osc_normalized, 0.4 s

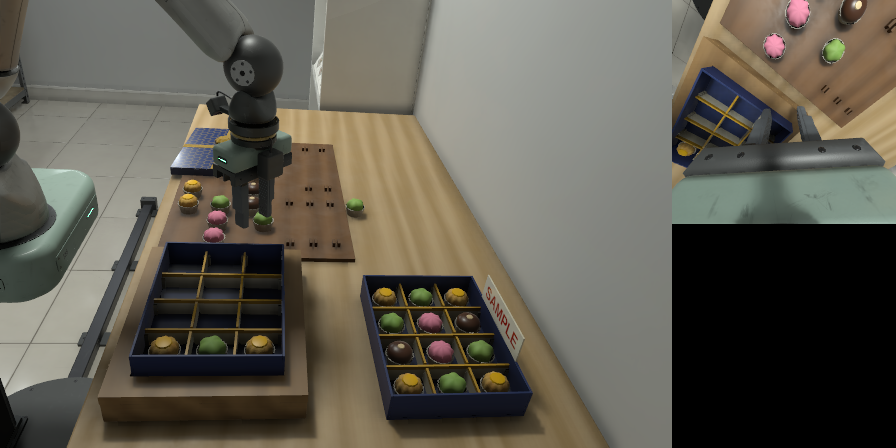R 460 -95 108, 0 0 -100, 70 71 1, 36. Base. Camera 491 -796 528, 12 84 -52, 99 -8 8

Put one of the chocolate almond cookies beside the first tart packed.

[-0.033, 0.560, -0.013, 0.000, 0.000, 0.000, 0.34, 0.000, 0.000, 0.000]
